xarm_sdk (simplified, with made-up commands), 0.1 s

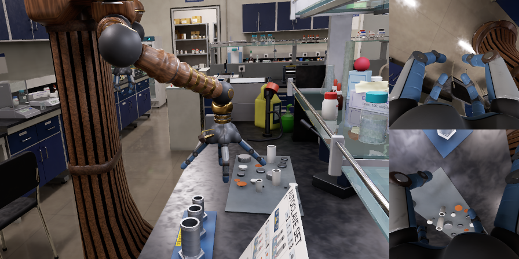R 453 -442 136, 0 0 -100, 4 100 0, 131, tips 0 -80 179, 146 0 157, 0 71 179, -146 0 157. L -56 635 284, 0 0 -100, 90 -43 0, 60, tips 0 40 179, 39 0 178, 0 -39 178, -39 0 178. Base. Camera 307 -1537 606, 4 96 -27, 100 -6 -4
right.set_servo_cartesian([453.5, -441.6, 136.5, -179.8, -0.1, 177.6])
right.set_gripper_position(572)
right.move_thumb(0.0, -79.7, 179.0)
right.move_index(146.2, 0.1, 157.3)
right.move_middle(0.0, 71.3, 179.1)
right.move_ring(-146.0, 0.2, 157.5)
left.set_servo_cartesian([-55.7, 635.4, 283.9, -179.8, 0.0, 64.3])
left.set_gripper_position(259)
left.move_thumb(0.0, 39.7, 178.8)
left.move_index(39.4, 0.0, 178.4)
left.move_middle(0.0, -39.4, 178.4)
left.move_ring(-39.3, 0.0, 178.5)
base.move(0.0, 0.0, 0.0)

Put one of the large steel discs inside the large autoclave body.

right.set_servo_cartesian([484.5, -404.3, 132.4, -179.9, -0.1, 171.6])
right.set_gripper_position(492)
right.move_thumb(0.0, -71.6, 179.0)
right.move_index(146.4, 0.1, 157.7)
right.move_middle(0.0, 59.2, 179.1)
right.move_ring(-145.7, 0.2, 158.3)
left.set_servo_cartesian([-55.6, 635.7, 283.8, -179.8, 0.0, 64.3])
left.set_gripper_position(258)
left.move_thumb(0.0, 39.5, 178.4)
left.move_index(39.8, 0.0, 178.6)
left.move_middle(0.0, -39.8, 178.6)
left.move_ring(-39.7, 0.0, 178.6)
base.move(0.0, 0.1, 0.0)
